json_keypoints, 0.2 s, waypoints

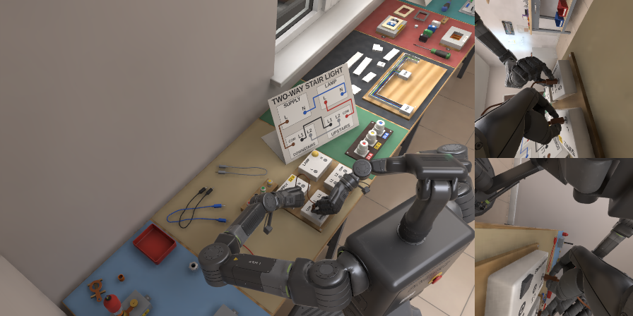R 351 -46 68, 50 67 -55, -79 61 2, 0, tips 15 36 124, 16 57 125, 6 45 62, -10 43 56, -22 42 51. L 439 -8 70, 57 -48 -67, 61 79 -4, 3, tips 13 -33 124, 16 -56 126, 7 -45 62, -10 -43 56, -22 -42 51. Base. Camera -217 588 1379, 55 -30 -78, -51 -86 -3
{"right": {"points": [291.3, -126.6, 134.1, 359.0, -52.5, 67.6, 343.0, -40.2, 68.1], "thumb": [14.8, 35.6, 124.4], "index": [15.9, 56.8, 125.4], "middle": [6.5, 44.8, 62.4], "ring": [-10.2, 42.9, 56.1], "little": [-22.1, 42.0, 50.9]}, "left": {"points": [370.2, 48.6, 150.1, 445.7, 0.5, 69.3, 431.8, -17.5, 70.2], "thumb": [12.9, -33.0, 123.9], "index": [16.1, -56.3, 125.6], "middle": [6.8, -45.2, 62.3], "ring": [-9.9, -43.1, 56.1], "little": [-21.7, -42.0, 50.8]}, "base": [0.0, 0.0, 0.000]}

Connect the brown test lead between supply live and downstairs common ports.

{"right": {"points": [292.4, -126.7, 130.9, 359.7, -52.8, 63.8, 343.6, -40.4, 64.4], "thumb": [19.7, 53.3, 118.5], "index": [18.9, 39.5, 118.4], "middle": [6.4, 44.7, 62.2], "ring": [-10.7, 42.5, 55.7], "little": [-21.7, 42.0, 50.8]}, "left": {"points": [389.8, 33.3, 171.3, 447.7, 0.6, 70.7, 433.1, -18.5, 71.3], "thumb": [13.9, -32.0, 123.9], "index": [16.2, -57.3, 125.4], "ring": [-10.0, -43.3, 56.0], "little": [-21.1, -41.2, 51.4]}, "base": [0.1, 0.0, 0.000]}
